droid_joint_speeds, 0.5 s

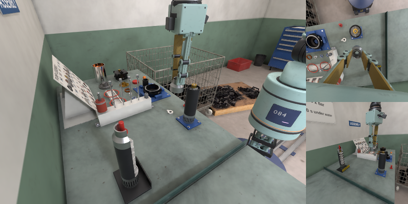R joints 35 28 102 0 49 2, 635 -427 274, 2 -1 -100, 60 80 0, 40. Torso joints 144. Base. Camera 1116 -163 508, -64 -53 -55, -63 78 -1

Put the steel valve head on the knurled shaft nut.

[0.05, -0.23, 0.30, 0.01, -0.07, -0.13, 0.83, 0.000, 0.000, 0.000, 0.000]
